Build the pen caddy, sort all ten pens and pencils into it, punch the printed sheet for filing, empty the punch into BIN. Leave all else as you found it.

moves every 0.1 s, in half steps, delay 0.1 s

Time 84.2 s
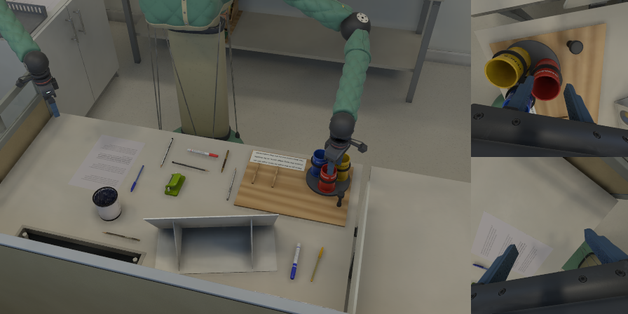C547 R308831636500600500452500588110e239737736 L582849559499600501440500420050e608778682

L521516438497490497500
L511508470
L505500493499498498500
hold
hold
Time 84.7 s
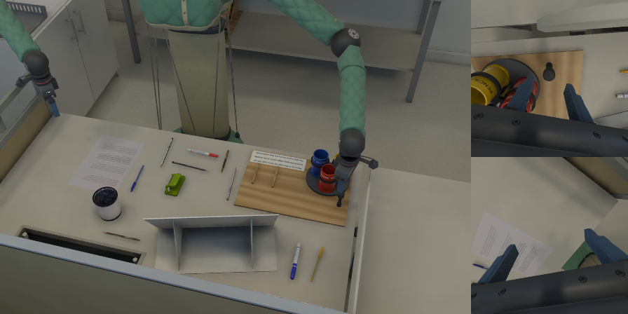C547 R308831636500600500452500588110e239737736 L587853545500600501447500415050e599785671

L497524503
L497548505
L497556505499502498500
L501548504
L498536504
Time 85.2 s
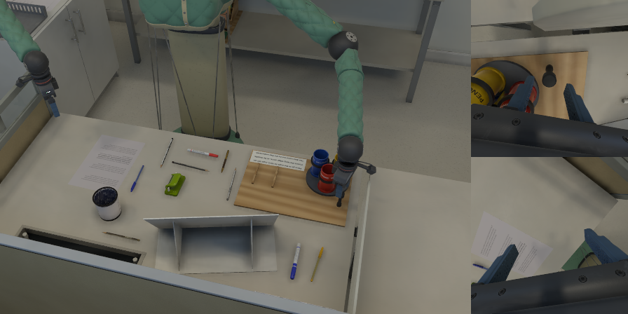C547 R307831637500600500452500588110e239737736 L586860545500600500447500415050e597788670

L498522504498500501460e487510487
L500510503498500501460
L500498503499500498460
L498496501499500498464
hold
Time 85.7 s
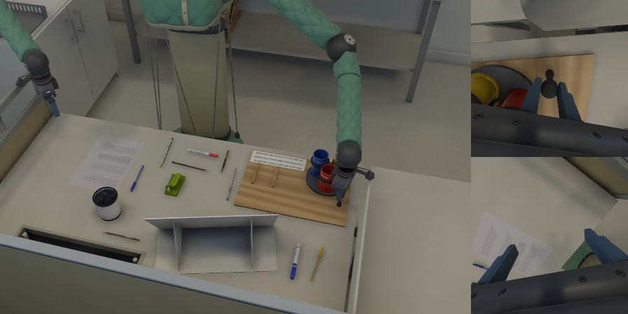C547 R308831637500600500452500588110e239737736 L586868545500600499446500416025e595790670

hold
hold
hold
L500472503500490500500
L501444504500478500500
L499418508501460502500
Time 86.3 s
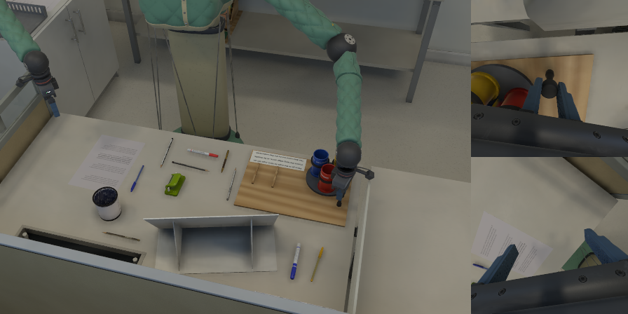C547 R308831637500600500452500588110e239737736 L586867545500600499447500415024e596789671

L495402512501442502500
L495396522500432500500
L492400538500430500500
L487418560501430502500e532474536
L484436578501430502500e539466551
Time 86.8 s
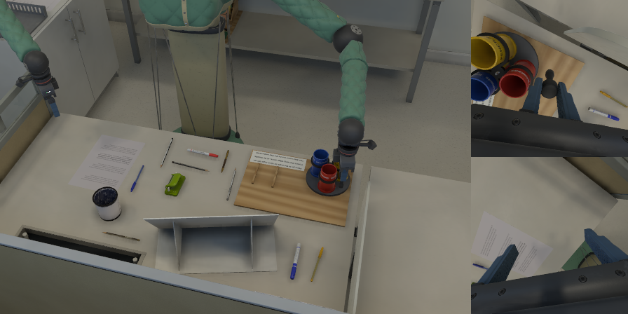C547 R308831637500600500452500588110e239737736 L586842550501600499499499400024e603783676

L483466589501434502500e542458556
L482490591501438502500e537462557
L482508582501444502500e527476551
L485520570501450502500
L491520546501466502500
